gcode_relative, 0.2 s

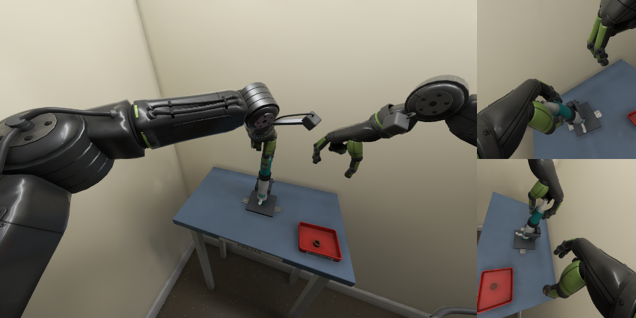R 391 -357 220, -1 0 -100, 91 41 -1, 70, tips 15 4 124, 24 89 125, 7 90 125, -10 40 66, -21 39 60. L 471 -197 203, -1 -3 -100, -86 50 -1, 23, tips 14 -27 124, 24 -64 125, 4 -65 124, -10 -43 56, -22 -42 51. Base. Camera 107 -24 485, 80 -19 -57, -23 -97 0

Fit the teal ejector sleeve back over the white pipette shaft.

T1 G91 G1 X0.2 Y0.3 Z0.0 A0.0 B0.0 C0.0 S70.1
T2 G91 G1 X0.0 Y-0.8 Z-1.1 A0.0 B0.0 C0.0 S24.5
T2 M100 (thumb) -2.9 24.2 7.0
T2 M100 (index) 1.2 -13.1 3.1
T2 M100 (middle) -0.8 -11.2 3.2
